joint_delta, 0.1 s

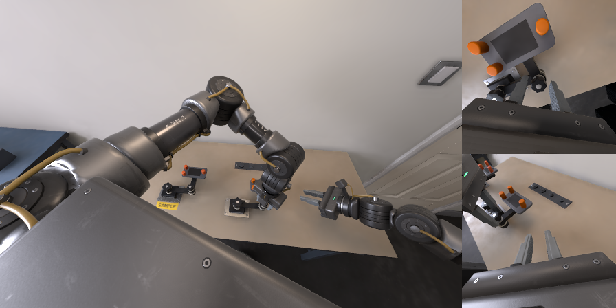R joints 53 51 -82 109 -29 -2 -125, 478 -131 109, 21 77 -60, 97 -26 0, 25. L joints 86 -3 -114 105 -68 -9 -2, 389 8 84, 0 0 -100, -31 -95 0, 42. Torso joints 811. Head 25 52. Camera 119 32 701, 56 27 -78, 43 -90 0

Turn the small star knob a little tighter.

L500500500500500500500478
